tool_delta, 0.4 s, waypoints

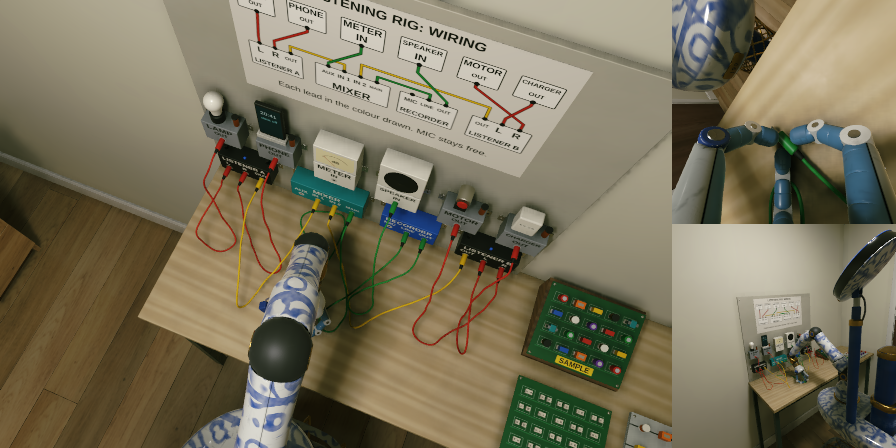R -64 1275 240, -11 83 -54, 16 55 82, 16, tips 0 -15 133, 15 7 133, -15 7 133. Base. Camera 1282, 1 93 38, 100 -1 0

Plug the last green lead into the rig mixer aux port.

R501501502500500500484t500503498i493498497m507497497 B500500500
